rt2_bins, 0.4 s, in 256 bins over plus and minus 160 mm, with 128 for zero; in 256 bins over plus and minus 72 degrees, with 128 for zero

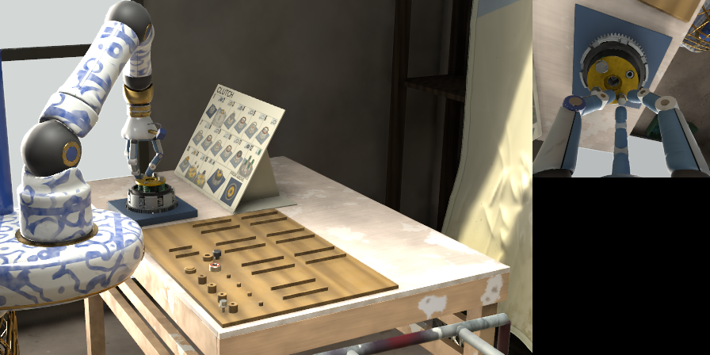R 254 482 110, 0 -1 -100, -100 -6 0, 21, tips 0 -18 147, 16 10 146, -16 9 146. Base. Camera 144 -1590 708, 20 94 -29, 98 -21 1

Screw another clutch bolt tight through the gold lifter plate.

0 128 128 127 128 128 210 239 128 133 128 124 125 128 132 126 128 128 128 128
